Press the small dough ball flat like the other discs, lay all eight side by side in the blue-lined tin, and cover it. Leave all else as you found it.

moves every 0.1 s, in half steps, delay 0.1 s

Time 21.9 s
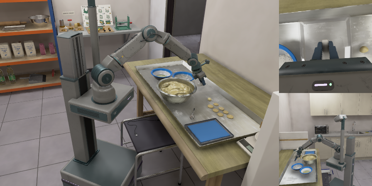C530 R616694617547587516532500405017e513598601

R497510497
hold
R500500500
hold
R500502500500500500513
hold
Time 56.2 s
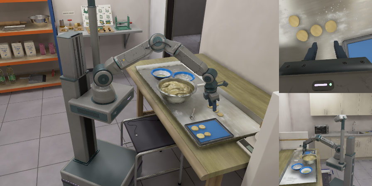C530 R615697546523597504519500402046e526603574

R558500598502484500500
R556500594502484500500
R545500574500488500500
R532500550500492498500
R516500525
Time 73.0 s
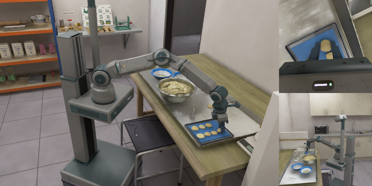C530 R614704497524597499498500400032e532618546

R500504500
hold
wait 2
R499482506
R501464516500500500508
R502460538500498500500
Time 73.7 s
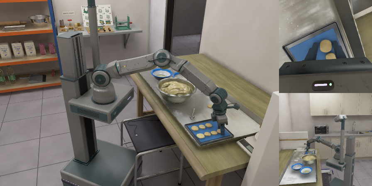C530 R614703497524597499498500400043e532616547

R504470563500494500500
R504484585500490500500
R508492601500486500500
R507500607500486500500
R508500609500486500500
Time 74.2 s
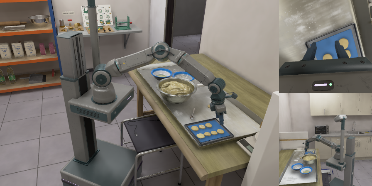C530 R615697514524597501505500400051e530610557

R507500607500486500500
R509500607500486500500
R507500607500486500500
R508498609500486500500
R507498605500486500500
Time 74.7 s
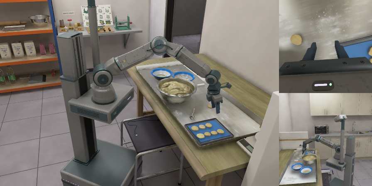C530 R617697541524597504517499401051e528607572

R507500599500486500500e492498537
R505500577502488500500
R503498553
R502500526500498502500
hold
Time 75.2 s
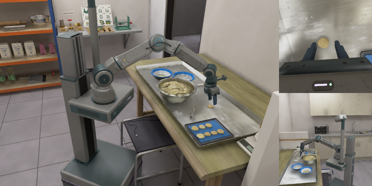C530 R619697563524597507527500404051e526606581

hold
hold
R500518500500500500496
R500536500
R498542498
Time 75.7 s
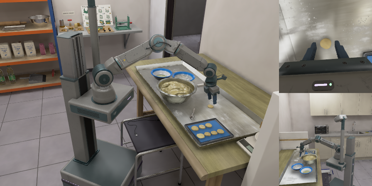C530 R619700564523597506527500404047e527609581

R498534498
R498528498
R500524500
R500514500
hold
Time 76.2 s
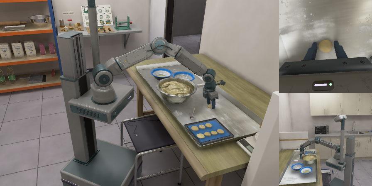C530 R619707564523597506527500404047e529611581

hold
R500502500500500500485
R500504500
hold
hold
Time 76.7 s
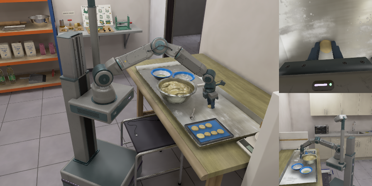C530 R619707564523597506527500404032e529611581

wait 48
R499486496
R500468492
R498454482
R495456468
R493472440
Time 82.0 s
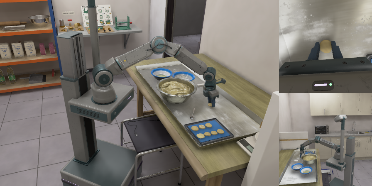C530 R618701562523597506527500404032e527607580

R489488414
R486500399
R487500394
R487500394
R487502394
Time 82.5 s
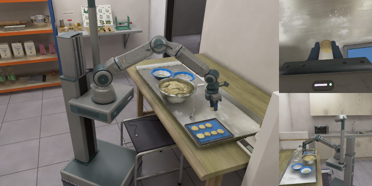C530 R616699542523597506527500404032e528606570

R485504397
R487502403
R489502423
R492502446
R496500474
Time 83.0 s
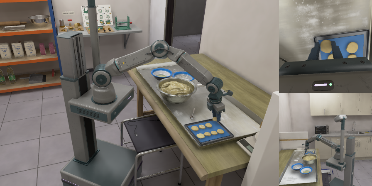C530 R612699517523597507527500404032e529608555

hold
hold
hold
hold
R500512502
R500524502
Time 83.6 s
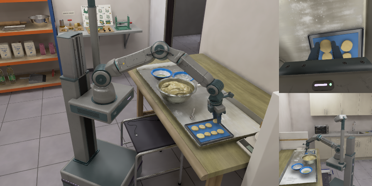C530 R612699514523597506527500404032e530608553

R500530502
R500524500500500500513
R500514500
hold
hold
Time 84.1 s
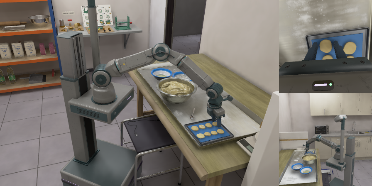C530 R612705514523597506527500404045e531611553

hold
hold
R500480508
R500460518
R501448534500500498500
R501452549502500498500
